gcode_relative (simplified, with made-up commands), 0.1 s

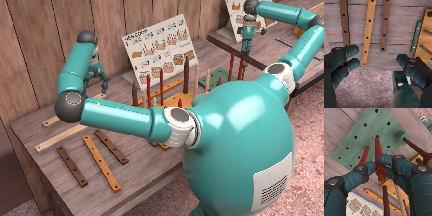R 386 -415 264, 1 1 -100, -79 62 0, 5, tips 0 -11 145, 12 9 145, -12 13 147. L 415 343 324, 0 1 -100, 9 -100 -1, 56, tips 0 37 146, 12 -36 147, -12 -36 147. Base. Camera -633 702 1179, 64 -41 -65, -54 -84 -1

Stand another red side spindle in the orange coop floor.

T1 G91 G1 X-3.7 Y15.8 Z13.2 A0.0 B0.0 C0.0 S0.0
T2 G91 G1 X0.0 Y0.0 Z0.0 A0.0 B0.0 C0.0 S55.4
